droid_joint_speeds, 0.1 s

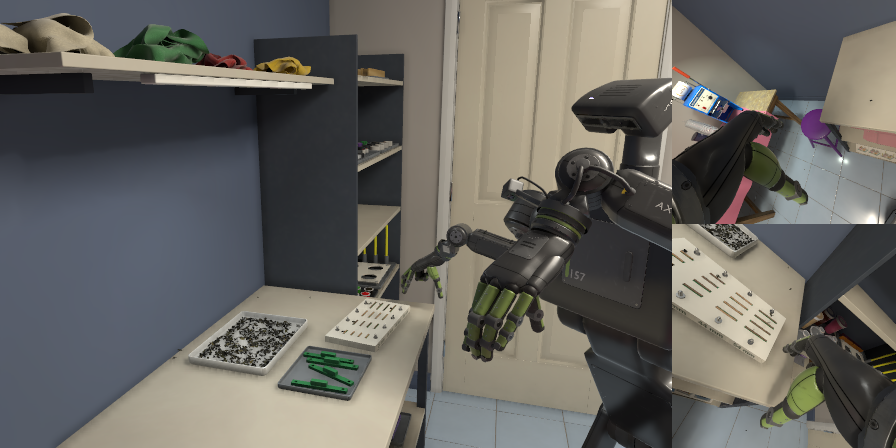R joints -50 13 82 108 58 -66 -6, 10 -644 61, 1 0 -100, 58 -81 0, 96, tips 15 -12 123, 24 103 125, 6 106 125, -10 40 66, -21 39 59. L joints 102 40 -73 110 72 -96 66, 488 134 362, 0 0 -100, -100 0 0, 96, tips 15 12 123, 21 -106 124, 4 -106 125, -13 -107 122, -28 -104 102. Torso joints 459. Base. Camera 970 567 662, -46 -85 -24, -88 48 -1

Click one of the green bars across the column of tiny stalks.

[0.00, 0.13, -0.12, 0.24, 0.04, -0.12, 0.04, 0.22, 0.000, 0.020, 0.000, 0.000, -0.020, 0.000, 0.000, -0.020, 0.000, 0.000, 0.000, 0.000, 0.000, 0.000, 0.000, 0.00, 0.00, 0.00, 0.00, 0.00, 0.00, 0.00, 0.00, 0.000, 0.000, 0.000, 0.000, 0.000, 0.000, 0.000, 0.000, 0.000, 0.000, 0.000, 0.000, 0.000, 0.000, 0.000, 0.000, 0.000, 0.000, 0.00]
